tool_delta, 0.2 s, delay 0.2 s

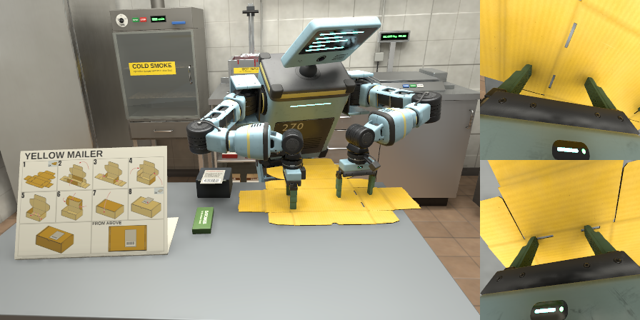R 157 568 1044, 0 100 0, 0 0 100, 90. L 384 568 1075, 0 100 0, -99 0 -12, 104. Base. Camera 583, -1 37 93, 100 4 0

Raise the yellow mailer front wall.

R493473505499500493499 L513497505500500491500 B500500500
